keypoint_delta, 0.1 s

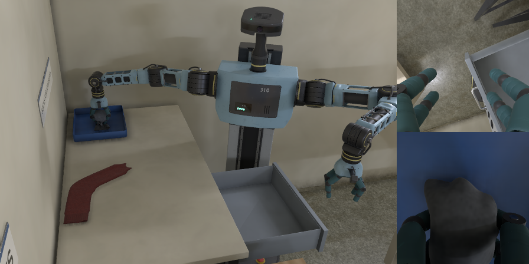R -464 917 1716, 0 100 0, 97 0 25, 15, tips 18 -15 131, 19 16 131, -19 16 131, -19 -16 131. L 507 789 1013, 0 100 -1, -98 0 18, 70, tips 18 43 131, 19 -43 131, -19 -43 131, -19 43 131. Base. Camera 1741, 2 49 87, 100 -3 0

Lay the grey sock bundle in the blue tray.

R500500500496500499505500501t500497500i500502500m500503500r500496501 L500500500496500501504500499t500500500i500500500m500500500r500500500 B500500500
